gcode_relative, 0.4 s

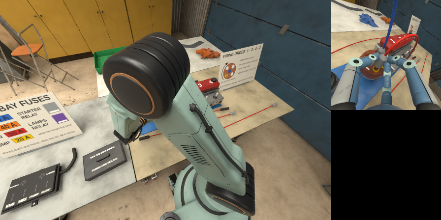R 415 86 196, 59 -75 -29, -80 -60 -8, 11, tips 0 -24 149, 8 6 146, -3 6 143. Base. Head -20 55. Camera 38 185 697, 54 -20 -82, -34 -94 0

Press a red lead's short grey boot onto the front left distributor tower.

G91 G1 X0.1 Y0.1 Z-16.5 A0.0 B0.0 C-1.7 S0.0
